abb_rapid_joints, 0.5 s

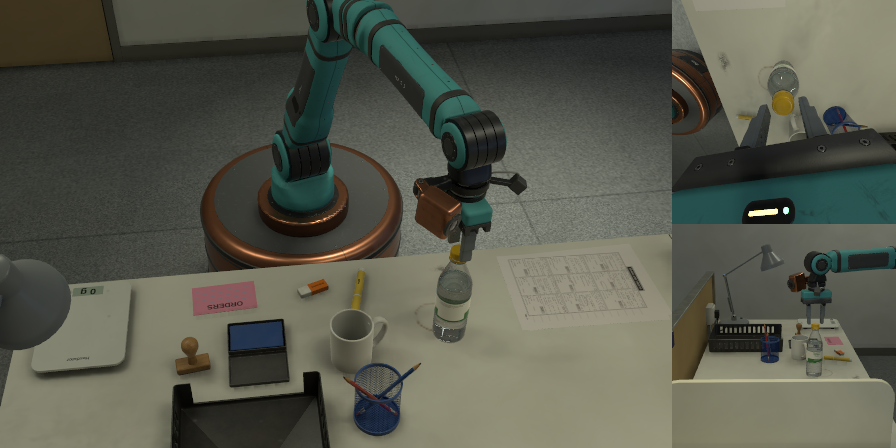R joints -16 21 70 0 88 96, 843 218 228, 0 0 -100, 99 17 0, 41. Camera 1861 -124 1191, -75 9 -66, 12 99 0
MoveAbsJ [-15.6,21.3,70.4,0.0,87.9,96.0], vmax, fine, tool0;
g_MoveTo 40.6;

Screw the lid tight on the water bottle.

MoveAbsJ [-15.6,21.4,70.5,0.0,87.8,96.0], vmax, fine, tool0;
g_MoveTo 17.6;
